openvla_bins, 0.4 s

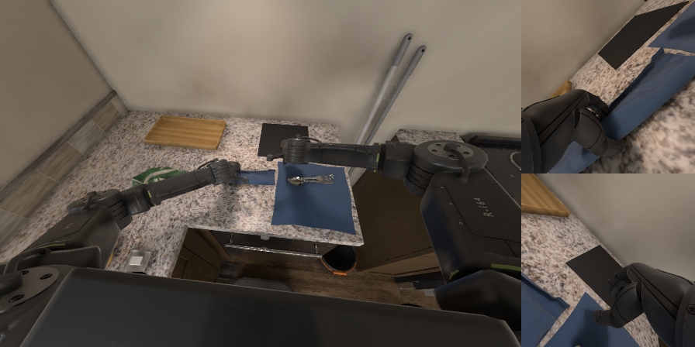R 93 -64 696, 0 48 88, 1 -88 48, 35, tips 12 16 104, 18 63 105, 3 63 105, -10 63 102, -23 66 92. L -103 18 739, 0 57 82, -10 82 -56, 47, tips 13 -10 105, 17 -70 105, 3 -70 105, -11 -68 102, -23 -70 92. Base. Head 6 54. Camera 1541, 0 -58 -81

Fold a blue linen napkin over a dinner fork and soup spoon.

128 128 128 128 128 128 110 128 128 128 128 128 128 128 128 128 128 128 128 128 128 128 128 128 128 128 128 128 114 128 125 128 128 131 128 128 131 128 128 130 128 128 131 128 128 128 128 128 128
